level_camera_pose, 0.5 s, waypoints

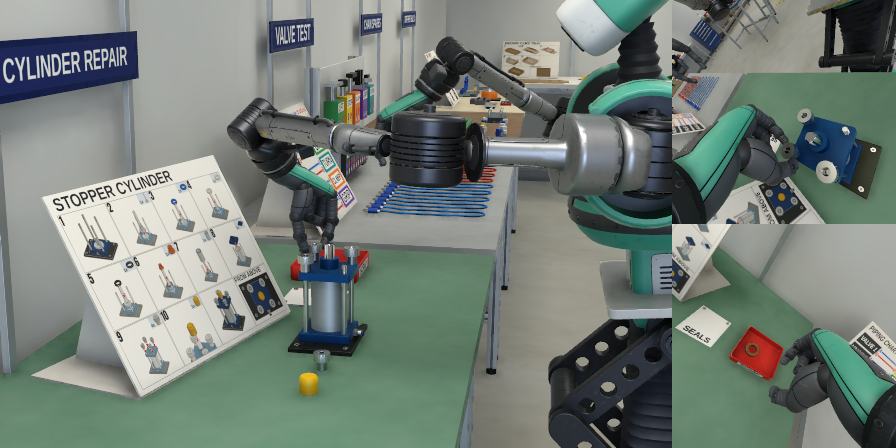R 115 294 1870, 0 100 -1, -98 0 21, 22, tips 15 22 124, 15 73 126, 7 44 74, -10 40 66, -21 39 59. L -34 375 1535, 0 100 -1, -76 -1 -64, 14, tips 16 -27 125, 15 -66 125, 7 -45 63, -11 -43 56, -22 -42 51. Base. Camera 525, 0 22 98, 100 0 0
R529573717500600499402500521022t500500500i500500500m500500500r500500500l500500500 L491594634500600499424499436014t500500500i500500500m500500500r500500500l500500500 B500500500

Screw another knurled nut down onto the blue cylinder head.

R529573717500600500402500521022i500499500r500500499l500501499 L491593633500600500522500402017t499502500i500498500m500501507r501503508l501502506
